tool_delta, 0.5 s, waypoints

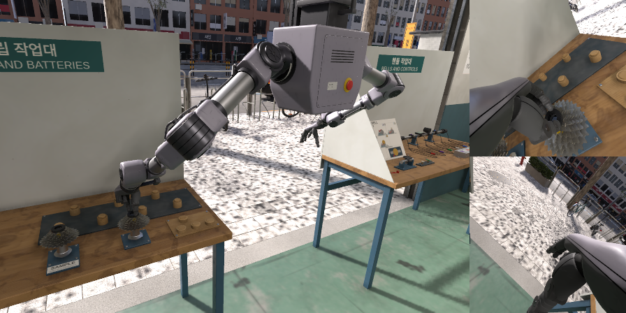R 456 465 1616, 0 100 0, -62 0 79, 96, tips 15 -12 123, 26 105 124, 5 106 125, -16 106 122, -40 102 103. L -364 546 933, -5 100 0, 50 2 -87, 23, tips 22 -29 123, 22 -66 124, 5 -68 125, -12 -43 56, -28 -40 51. Base. Camera 666, 1 33 94, 100 -3 0

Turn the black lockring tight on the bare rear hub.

R499499499500500500500 L504500500501500501526t492515501i501489501m500491500r500502510l500502507 B500500500
